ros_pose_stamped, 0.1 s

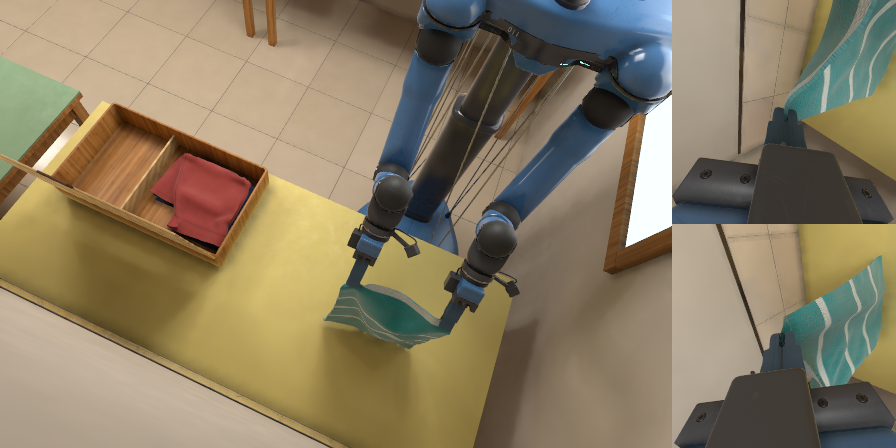R 678 -184 480, 70 -2 -72, -72 2 -70, 5. L 684 41 479, 69 -2 -72, -72 2 -69, 3. Base. Camera 957 -205 1403, -39 -7 -92, -38 92 9
right_pose: {position: {x: 0.6779, y: -0.1845, z: 0.4800}, orientation: {x: -0.644, y: 0.666, z: -0.269, w: 0.263}}
right_gripper: {position: 0.0048}
left_pose: {position: {x: 0.6838, y: 0.0407, z: 0.4792}, orientation: {x: -0.648, y: 0.664, z: -0.268, w: 0.259}}
left_gripper: {position: 0.0030}
base: {forward: 0.0000, left: 0.0000, turn_left: 0.000}

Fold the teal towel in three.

right_pose: {position: {x: 0.6925, y: -0.1892, z: 0.4791}, orientation: {x: -0.646, y: 0.666, z: -0.269, w: 0.259}}
right_gripper: {position: 0.0000}
left_pose: {position: {x: 0.6987, y: 0.0474, z: 0.4783}, orientation: {x: -0.646, y: 0.667, z: -0.267, w: 0.258}}
left_gripper: {position: 0.0000}
base: {forward: 0.0000, left: -0.0001, turn_left: 0.000}
